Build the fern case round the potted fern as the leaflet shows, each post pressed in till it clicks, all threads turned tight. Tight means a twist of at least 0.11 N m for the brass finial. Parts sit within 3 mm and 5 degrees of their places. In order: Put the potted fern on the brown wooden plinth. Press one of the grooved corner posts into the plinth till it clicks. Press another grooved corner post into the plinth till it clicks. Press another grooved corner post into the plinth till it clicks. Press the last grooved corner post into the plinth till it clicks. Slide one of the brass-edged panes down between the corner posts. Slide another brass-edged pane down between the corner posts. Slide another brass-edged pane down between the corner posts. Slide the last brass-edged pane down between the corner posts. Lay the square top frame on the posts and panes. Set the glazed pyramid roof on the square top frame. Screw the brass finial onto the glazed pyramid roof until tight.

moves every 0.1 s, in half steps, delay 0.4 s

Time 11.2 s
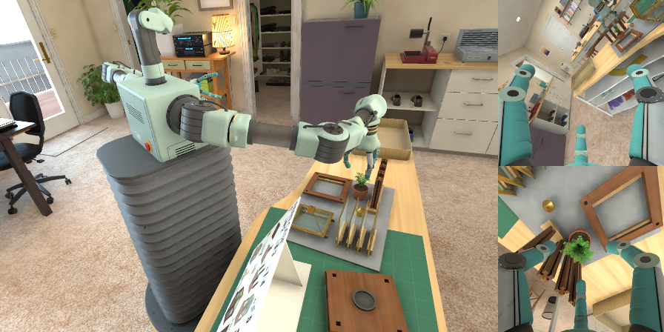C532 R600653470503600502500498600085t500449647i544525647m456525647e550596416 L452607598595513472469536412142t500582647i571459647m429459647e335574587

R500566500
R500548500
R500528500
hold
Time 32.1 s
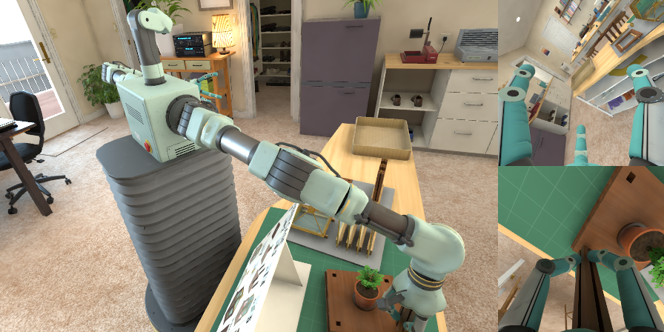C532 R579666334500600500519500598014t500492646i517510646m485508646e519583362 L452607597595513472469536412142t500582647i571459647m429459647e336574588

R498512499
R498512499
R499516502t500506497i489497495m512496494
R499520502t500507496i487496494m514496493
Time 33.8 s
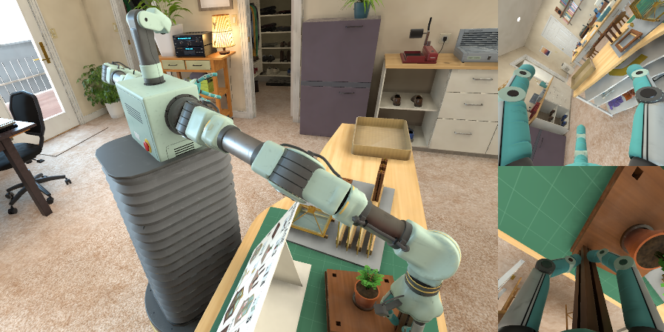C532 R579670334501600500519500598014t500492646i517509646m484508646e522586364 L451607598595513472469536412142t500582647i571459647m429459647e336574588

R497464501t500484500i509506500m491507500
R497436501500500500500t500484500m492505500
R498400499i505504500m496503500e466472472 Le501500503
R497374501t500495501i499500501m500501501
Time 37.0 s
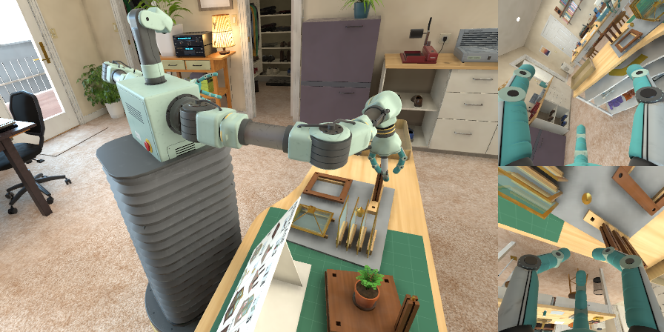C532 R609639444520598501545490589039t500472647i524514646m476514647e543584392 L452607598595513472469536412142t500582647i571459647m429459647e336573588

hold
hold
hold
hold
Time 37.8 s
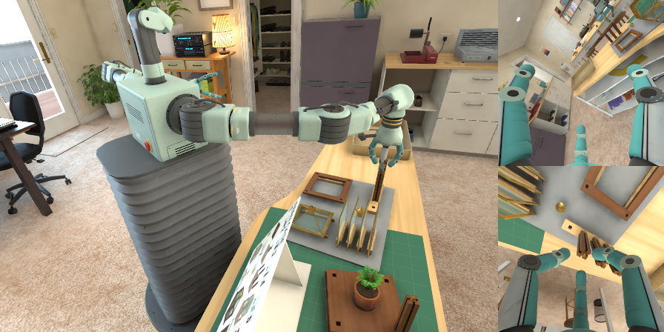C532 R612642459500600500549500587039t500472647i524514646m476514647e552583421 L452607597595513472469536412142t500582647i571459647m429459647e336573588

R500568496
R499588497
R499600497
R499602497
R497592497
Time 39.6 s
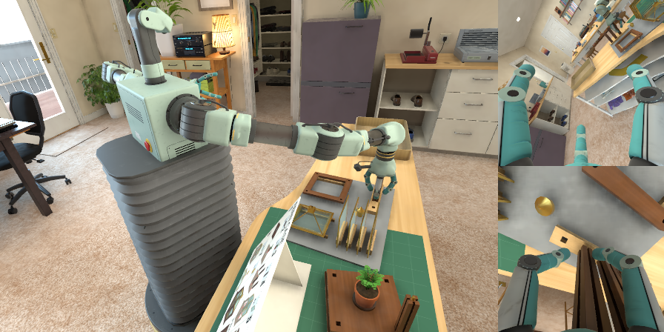C532 R613672459501600499549500587039t500472647i524514646m476514647e550600427 L452607598595513472469536412142t500582647i571459647m429459647e336573588

Rt500506500i496498500m505497500
Rt500506500i499500500m501499500
Rt500506500i500500499m501500499
Rt500506500
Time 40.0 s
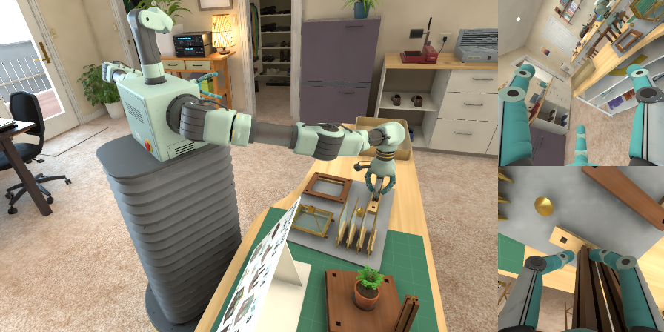C532 R612672459501600499549500587026t500481647i520511647m482510647e550600427 L452607598595513472469536412142t500582647i571459647m429459647e336573588

Rt500506500
Rt500506499
Rt500502499i498499500m503498499
Rt500505496i492496497m509495496
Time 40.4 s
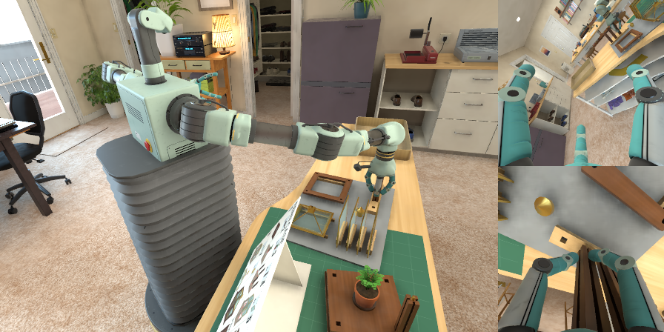C532 R612672459501600500549500587020t500488647i519511647m483509647e550600427 L452607598595513472469536412142t500582647i571459647m429459647e336573588

Rt500509494i487493494m514492493
Rt500511494i486493493m515492492
Rt500510495
Ri488494494
hold
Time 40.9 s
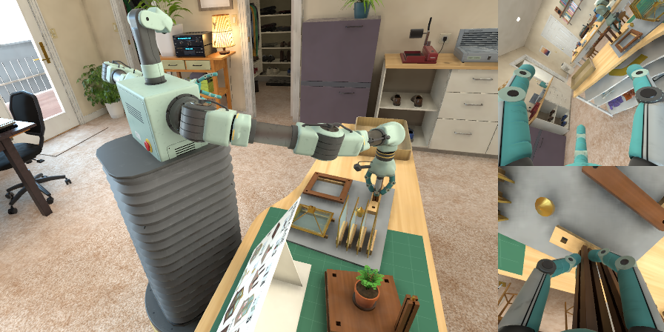C532 R612672459500600499549500587015t500492646i518510646m484509647e550600427 L452607598595513472469536412142t500582647i571459647m429459647e336573588

hold
R499482497
R497462497
R492428486
R484402475500498500500
R471388453500494500500
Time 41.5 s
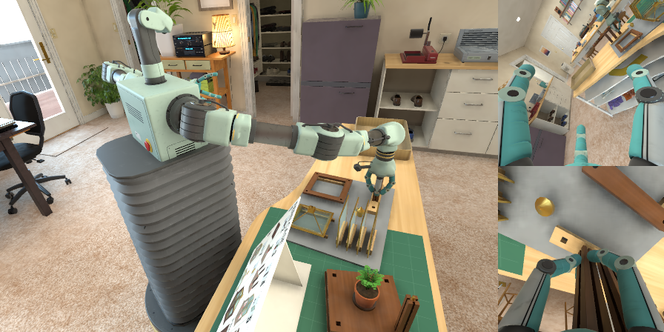C532 R612672459500600499549501587014t500493646i517509646m485508646e550600427 L452607598595513472469536412142t500582647i571459647m429459647e336573588

R459386433502492501500
R452390418502492501500
R447396409501492503500t500509495i487495494m514494493
R442406403499492502500
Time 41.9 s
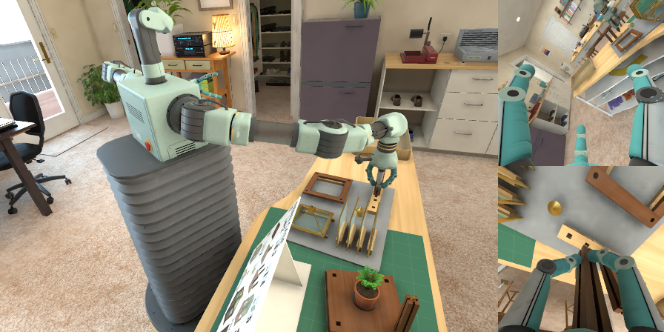C532 R611661456501600499548500588014t500493646i517509646m485508646e551595422 L452607598595513472469536412142t500582647i571459647m429459647e336573588

R440416398499492502500
R435438390500492500500
R431458382500492500500
R427478376499492502500
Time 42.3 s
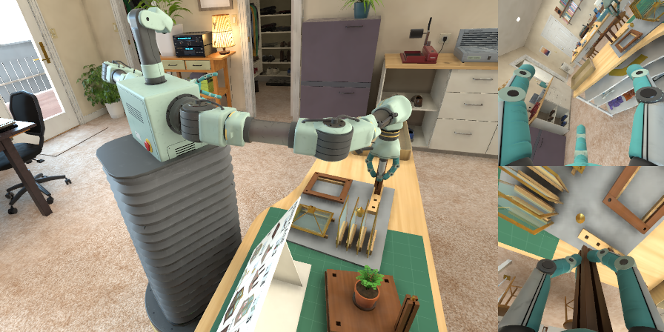C532 R604644443501600500544500590014t500493646i517509646m485508646e548585403 L452607597595513472469536412142t500582647i571459647m429459647e336573588

R426488374499492502500
R426494374499492502500
R426496374500492500500
R425496375500492500500e409500412
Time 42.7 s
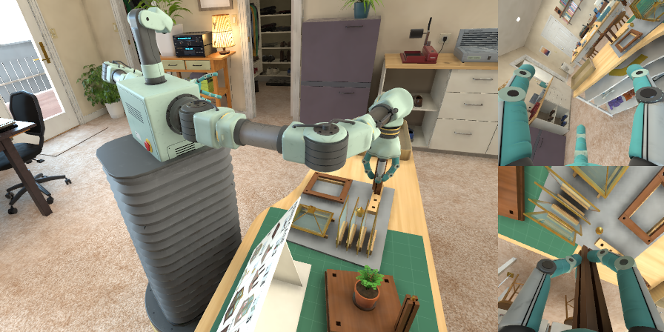C532 R594634425501600500540500592014t500493646i517509646m485508646e539580384 L452607598595513472469536412142t500582647i571459647m429459647e336573588

R426494374500492500500e406502420
R426496374499492502500e404504427
R428494374499492502500e403502435
R427496376500492500500e402500444
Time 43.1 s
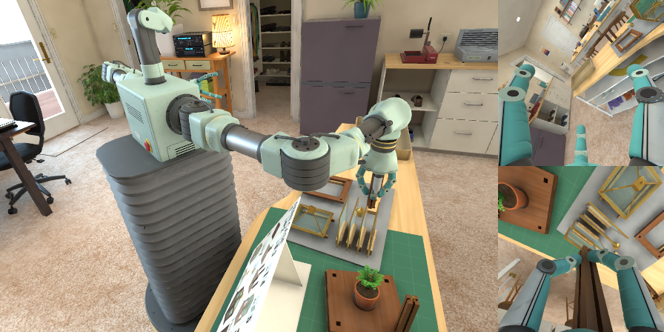C532 R582633405500600500536500593014t500493646i517509646m485508646e525579367 L452607597595513472469536412142t500582647i571459647m429459647e336573588

R425496375500492500500e399498449
R425498375500492500500e399494455
R425500375499492502500e405494462
R427510376499492502500
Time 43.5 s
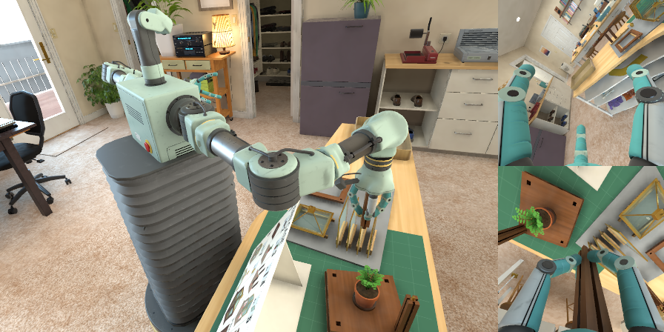C532 R570633384500600499531500595014t500493646i517509646m485508646e509580354 L452607597595513472469536412142t500582647i571459647m429459647e336574588

R429526381500492500500t500508496i486496494
R440558394500492500500
R449586410498492499500
R459608429498492499500e458544493
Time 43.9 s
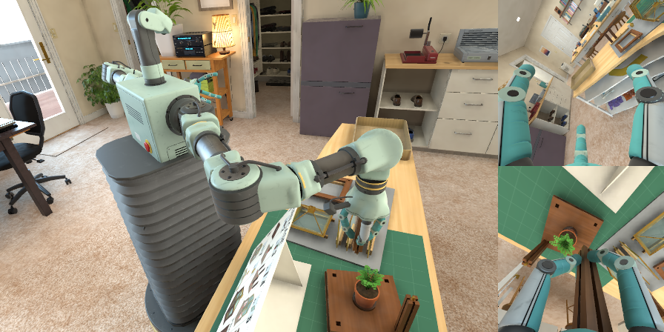C532 R558633364500600500527500596014t500493646i517509646m485508646e493579346 L452607597595513472469536412142t500582647i571459647m429459647e336574588

R466618444498492499500e469556497
R474608460500494500500
R484586475m515494493
R490554486500498500500
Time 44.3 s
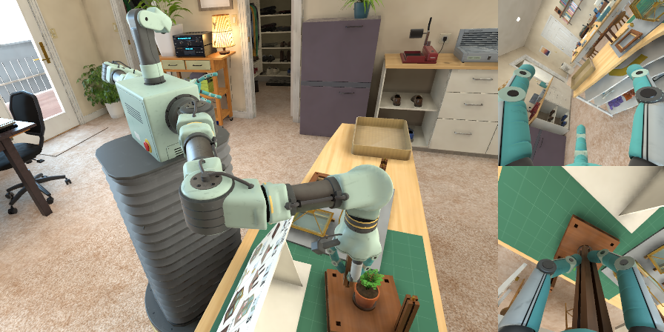C532 R549643347500600500522500597014t500493646i517510646m485508646e480580343 L452607597595513472469536412142t500582647i571459647m429459647e336573588

hold
hold
hold
hold
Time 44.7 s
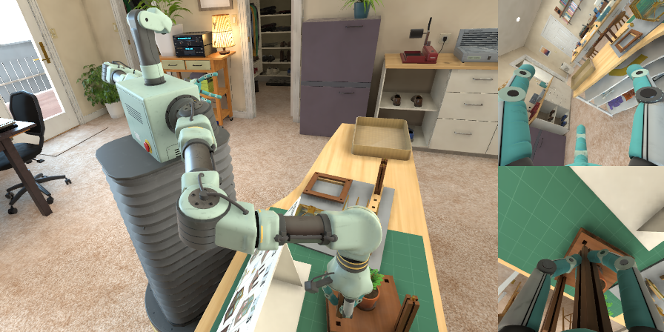C532 R545660340500600500519500598014t500493646i517510646m485508646e476589342 L452607597595513472469536412142t500582647i571459647m429459647e336574588

R498498499
R497502501m516495492
R499508502
R499510504
R499512504
R497512501
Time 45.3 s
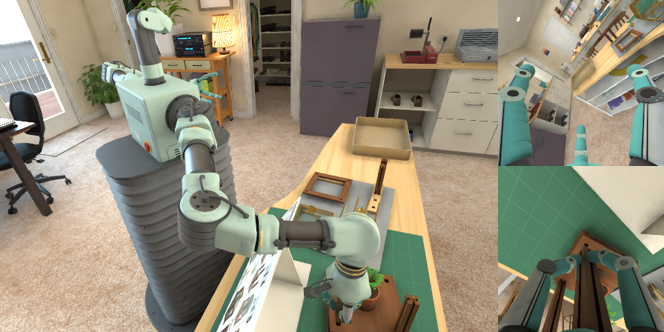C532 R545663340500600499519501598014t500493646i517510646m485508646e476590343 L452607597595513472469536412142t500582647i571459647m429459647e336574588

R498512499501498498500
R498512499
R498512499
R498512499
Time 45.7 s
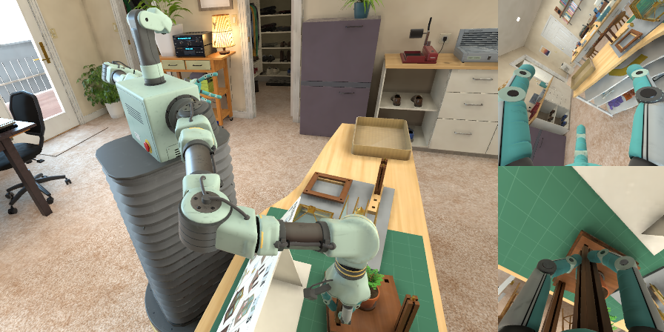C532 R545664340500600499519501598014t500493646i517510646m485509646e476591343 L452607597595513472469536412142t500582647i571459647m429459647e336574588

R498514499
R498514499
R498512499
R498512499
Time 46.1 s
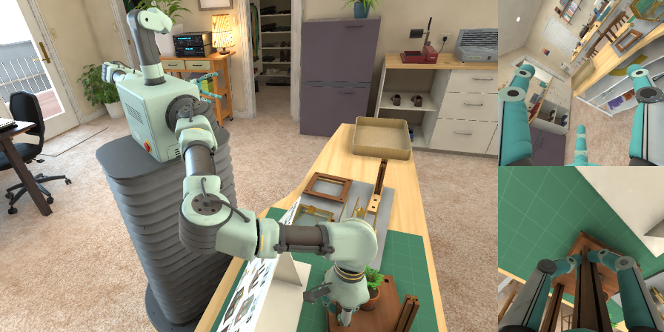C532 R545667340500600500518500598014t500493646i517510646m485509646e476592343 L452607597595513472469536412142t500582647i571459647m429459647e336574588

R498512499
R498514499
R498518499
R498524499e501516503
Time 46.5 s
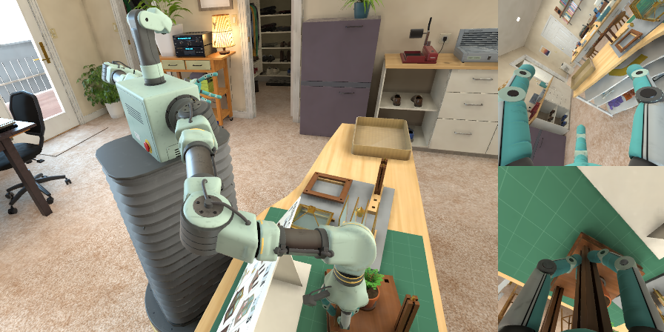C532 R545669340501600500518500598014t500493646i517510646m485509646e477593343 L452607597595513472469536412142t500582647i571459647m429459647e336574588

R498526499t500509495i488493494m513492493e503522503
R497528497e501520503
R497528497
hold
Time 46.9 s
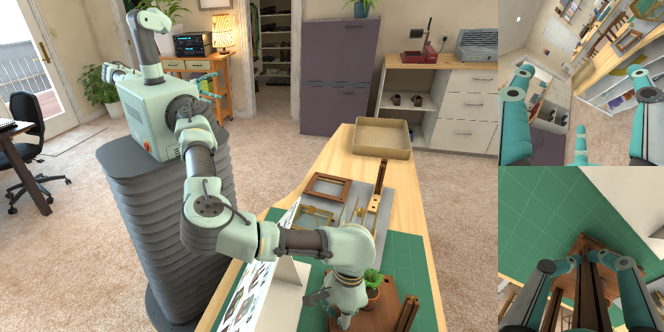C532 R545670340501600500518500598013t500493646i517510646m485509646e477594343 L452607598595513472469536412142t500582647i571459647m429459647e336574588

hold
hold
R497520497t500505498i494497498m507497497
R497514497t500500501i499500500m500500501
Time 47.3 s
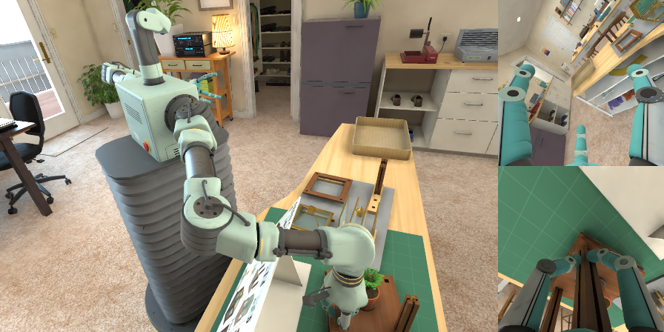C532 R545670341501600500518500598013t500492646i517509645m485507646e477595343 L451607598595513472469535412142t500582647i571459647m429459647e336574588

R497508497t500498500i501501500m499501500
R497502497t500497500i502502500m498501500
R497496497t500497499i503502500m497502499
R497488497t500488500i507505501m493505500
R497468497t500484500i510507501m491507500
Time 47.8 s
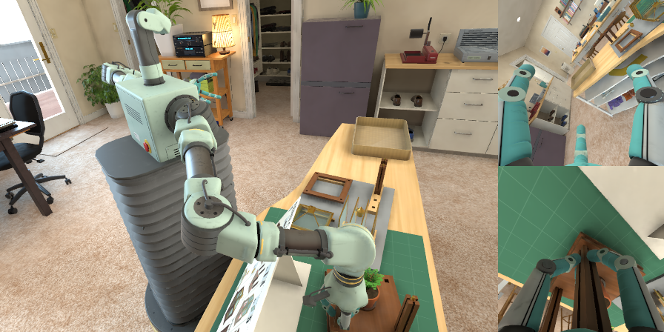C532 R545670341501600500518500598015t500491647i518509646m484507646e477595343 L451607598595513472469536412142t500582647i571459647m429459647e336574588

R498440499t500486500i507505501m494505501
R498404499i502502500m498502500e489456494
R499378502i497499500e489446494
R503362510498502499500
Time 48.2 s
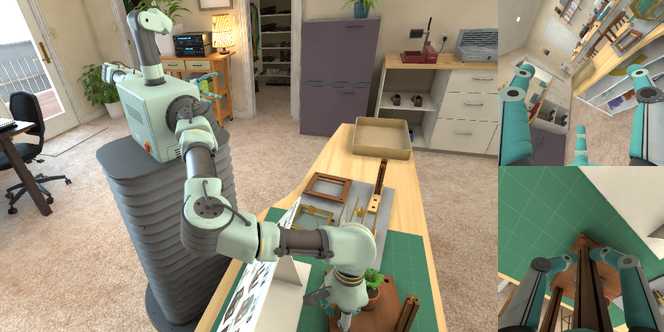C532 R545669340501600500518500598028t500483647i523512646m479510646e477594343 L452607597595513472469536412142t500582647i571459647m429459647e336574588

R510364523495502496500
R526394555487504484500
R545430585479508475500e510492502 Le500498500
R558464607475510465500e522518504
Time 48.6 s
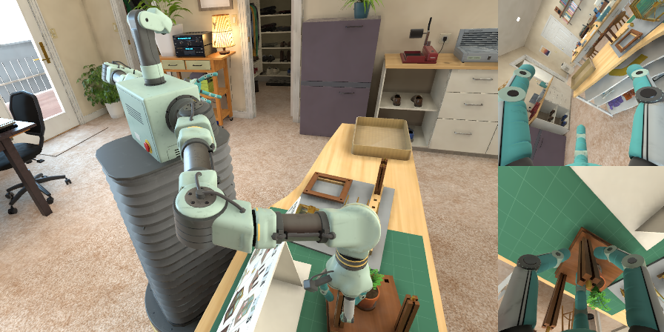C532 R545654340501600500518500598041t500473646i526515646m475514646e475588342 L452607597595513472469536412142t500582647i571459647m429459647e336574588

R565486617477512459500e536528507
R566496619481510454500e545532511
R566500619487510455500e556530515
R568500620497508463500
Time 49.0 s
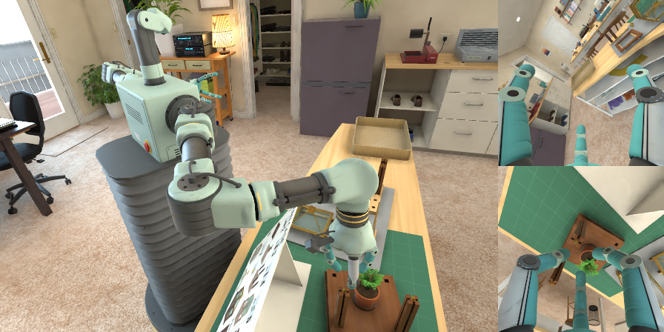C532 R550638349509599491521506597040t500472646i525514646m476514646e475580342 L452607597595513472469536412142t500582647i571459647m429459647e336574588

R569500622506508472500
R571502623513508482500
R573502624516508487500
R573502624519508490500
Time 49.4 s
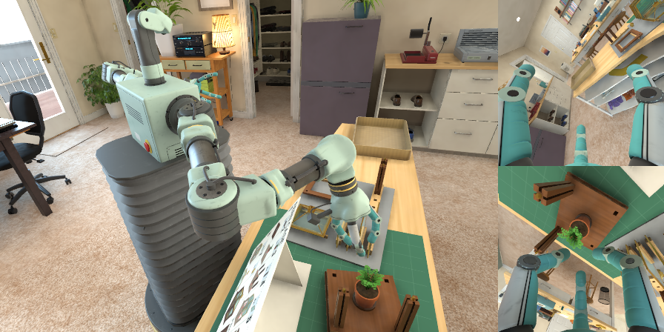C532 R562637368532593479529511595040t500472646i525514646m476514646e482585343 L452607598595513472469536412142t500582647i571459647m429459647e336573588

R574500622519508494500
R574500620522508508500
R573500617523508524500
R573498617523508536500
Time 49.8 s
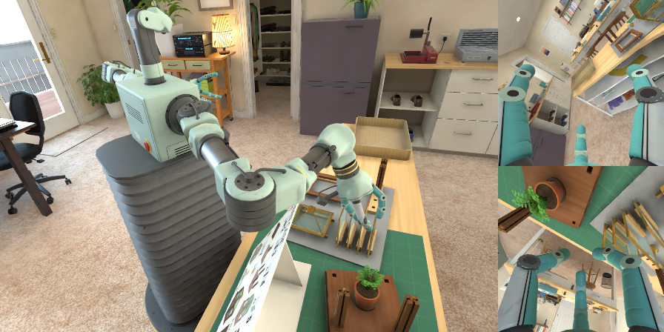C532 R574638389541590483535501594040t500472646i525514646m476514646e497586348 L452607597595513472469536412142t500582647i571459647m429459647e336573588

R574500616520510542500
R573502613515510544500
R568506609511510545500e609466646
R556510594507508537500
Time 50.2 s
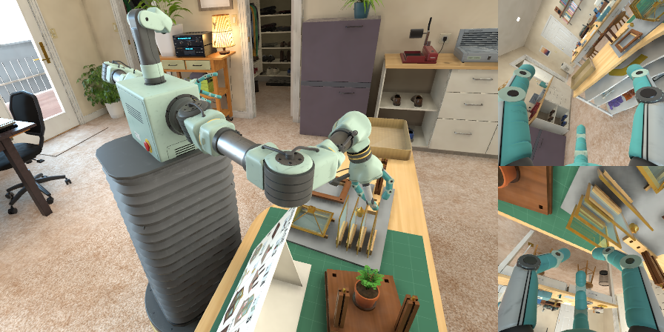C532 R586638409535593492539493592040t500472646i525514646m476514646e516582359 L452607597595513472469536412142t500582647i571459647m429459647e336573588

R543514572503506527500
R526510544501504515500
hold
hold
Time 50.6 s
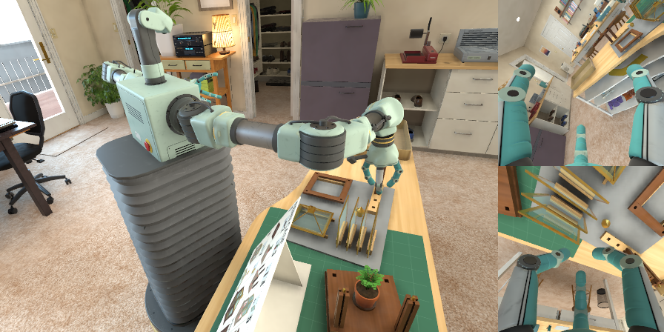C532 R597640428509600499546497589040t500472646i525514646m476514646e536576380 L452607598595513472469536412142t500582647i571459647m429459647e336573588

hold
hold
hold
B503502500
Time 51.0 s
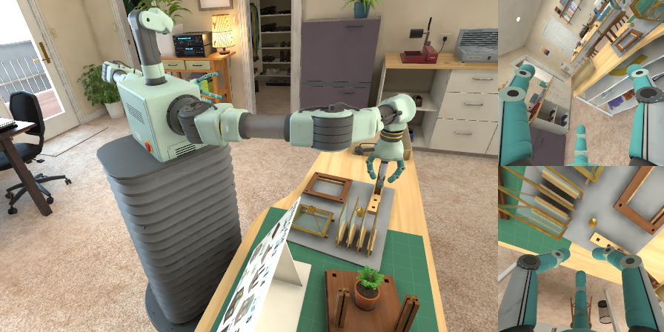C532 R602642435500600499548501588040t500472646i525514646m476514646e544575394 L452607598595513472469536412142t500582647i571459647m429459647e336573588

B512506500
B525513499
R502500507500500500500 B537519499
B544523499
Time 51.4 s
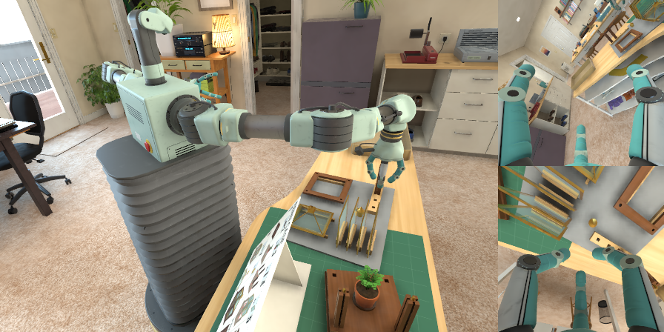C532 R602642435500600500548500588040t500472646i525514646m476514646e544575395 L452607598595513472469536412142t500582647i571459647m429459647e336573588

B548525499
B547525499
B542522499
B532517500
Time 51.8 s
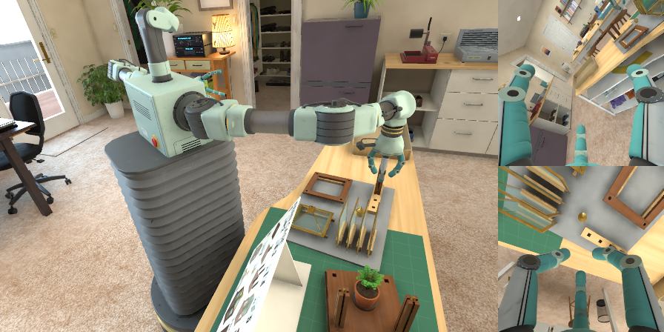C532 R607642446500600500548500588040t500472646i525514646m476514646e549575405 L457606609595513472469536412142t500582647i571459647m429459647e340573598

B520511500
B508504500
hold
hold
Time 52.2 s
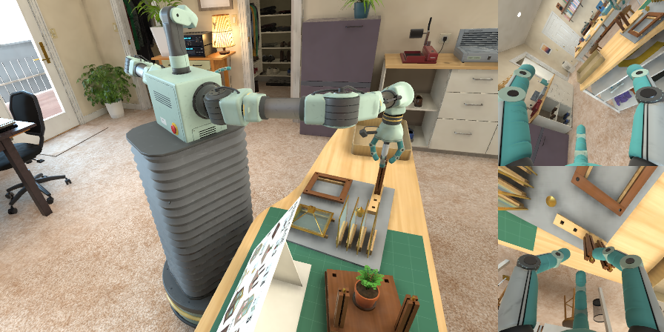C532 R616642467500600499549500587040t500472646i525514646m476514646e558575424 L467607630595513471468535412142t500582647i571459647m429459647e350573618

hold
hold
hold
hold
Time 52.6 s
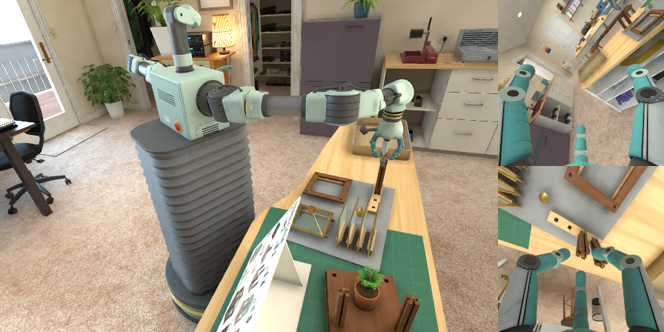C532 R617642469500600500549500587040t500472646i525514646m476514646e560575428 L468606632595513471468536412142t500582647i571459647m429459647e352572623

hold
hold
hold
hold
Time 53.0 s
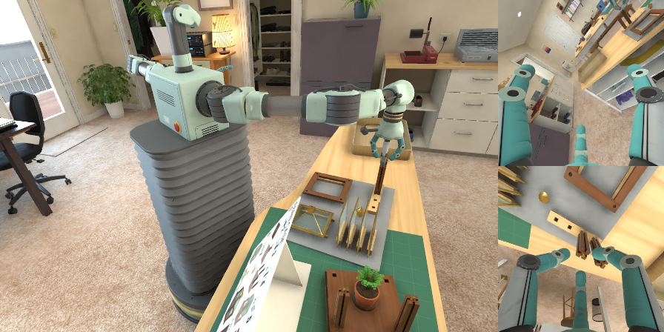C532 R618642470500600500549500587040t500472646i525514646m476514646e560575429 L469607633595513471468535412142t500582647i571459647m429459647e352573623

hold
R501516498
R502538494
R500566494
